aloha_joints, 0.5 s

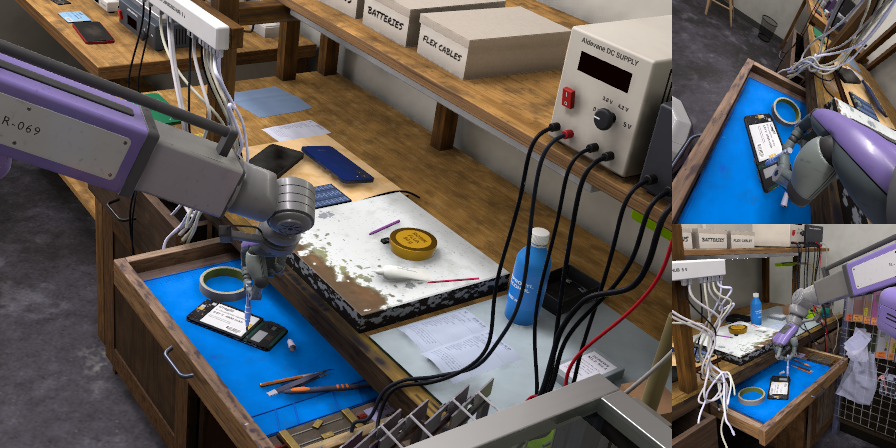R joints -30 66 110 33 -72 -97, 451 338 89, -2 -13 -99, -45 89 -11, 0, tips 18 39 103, 19 55 103, 7 32 70, -8 29 64, -17 31 57. Torso joints 698. Camera 773 -900 934, -14 87 -48, 97 21 10
[-0.526, 1.159, 0.110, 0.574, -1.249, -1.694, 0.00, 0.018, 0.039, 0.103, 0.019, 0.055, 0.103, 0.007, 0.032, 0.070, -0.008, 0.029, 0.064, -0.017, 0.031, 0.057, 0.698]

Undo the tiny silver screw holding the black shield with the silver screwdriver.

[-0.534, 1.168, 0.126, 0.547, -1.349, -1.835, 0.00, 0.020, 0.056, 0.090, 0.022, 0.041, 0.093, 0.007, 0.032, 0.070, -0.009, 0.029, 0.062, -0.016, 0.031, 0.057, 0.698]
